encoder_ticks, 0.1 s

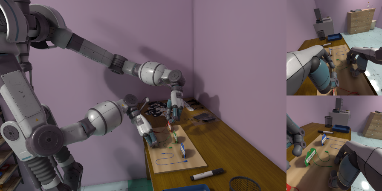R joints 26 13 -52 95 -22 -103 135, 595 -45 7, 44 7 -89, 15 -99 0, 15, tips 25 31 133, 27 78 135, 9 55 93. L joints 59 27 -64 69 98 -66 -40, 670 27 91, -36 -13 -93, -31 95 -1, 4, tips 24 -40 133, 27 -76 135, 9 -54 93. Torso joints 563. Base. Camera 622 -949 535, -8 96 -28, 99 6 -8
2348,2195,1455,3127,1796,877,3581,15,25,31,133,27,78,135,9,55,93,2723,2359,1316,2831,3161,1295,1588,4,24,-40,133,27,-76,135,9,-54,93,563,0,0,2048

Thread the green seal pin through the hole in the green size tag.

2350,2196,1461,3137,1803,869,3570,12,24,35,133,27,78,135,9,55,92,2723,2359,1316,2831,3161,1295,1589,5,24,-41,133,27,-76,135,9,-54,92,563,0,0,2048
